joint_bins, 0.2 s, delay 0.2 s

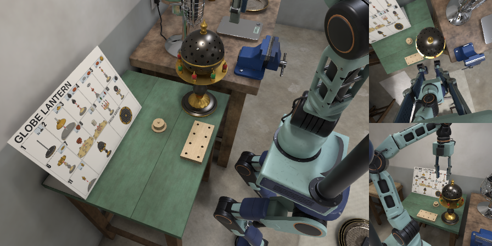R joints -88 24 -130 86 19 109 -42, 318 -63 453, 0 0 -100, 6 -100 0, 50. Torso joints 254. Camera 136 575 799, 29 -54 -79, -88 -48 0

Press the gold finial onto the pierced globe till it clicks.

done
